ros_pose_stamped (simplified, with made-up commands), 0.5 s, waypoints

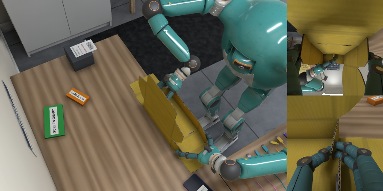R 547 -101 34, 83 -3 -55, -3 -100 -1, 0, tips 0 -10 145, 12 5 144, -12 3 146. L 559 172 44, -8 -79 -61, 100 -9 -1, 126, tips 0 75 145, 12 -75 145, -12 -76 145. Base. Camera 1042 440 1199, -33 -43 -84, -81 59 2
right_pose: {position: {x: 0.5473, y: -0.1014, z: 0.0344}, orientation: {x: 0.880, y: -0.016, z: 0.474, w: 0.006}}
right_gripper: {position: 0.0000}
right_thumb: {thumb_x: 0.0000, thumb_y: -0.0100, thumb_z: 0.1452}
right_index: {index_x: 0.0115, index_y: 0.0053, index_z: 0.1440}
right_middle: {middle_x: -0.0115, middle_y: 0.0030, middle_z: 0.1458}
left_pose: {position: {x: 0.5595, y: 0.1716, z: 0.0443}, orientation: {x: 0.661, y: 0.606, z: -0.329, w: 0.296}}
left_gripper: {position: 0.1261}
left_thumb: {thumb_x: 0.0000, thumb_y: 0.0745, thumb_z: 0.1449}
left_index: {index_x: 0.0115, index_y: -0.0755, index_z: 0.1454}
left_middle: {middle_x: -0.0115, middle_y: -0.0765, middle_z: 0.1450}
base: {forward: 0.0000, left: 0.0000, turn_left: 0.000}

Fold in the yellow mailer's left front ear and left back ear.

right_pose: {position: {x: 0.5479, y: -0.1025, z: 0.0235}, orientation: {x: 0.881, y: -0.014, z: 0.473, w: 0.012}}
right_thumb: {thumb_x: 0.0000, thumb_y: 0.0169, thumb_z: 0.1289}
right_index: {index_x: 0.0115, index_y: -0.0139, index_z: 0.1353}
right_middle: {middle_x: -0.0115, middle_y: -0.0158, middle_z: 0.1348}
left_pose: {position: {x: 0.5600, y: 0.1687, z: 0.0431}, orientation: {x: 0.662, y: 0.606, z: -0.329, w: 0.294}}
left_gripper: {position: 0.0876}
left_thumb: {thumb_x: 0.0000, thumb_y: 0.0478, thumb_z: 0.1506}
left_index: {index_x: 0.0115, index_y: -0.0444, index_z: 0.1519}
left_middle: {middle_x: -0.0115, middle_y: -0.0504, middle_z: 0.1517}
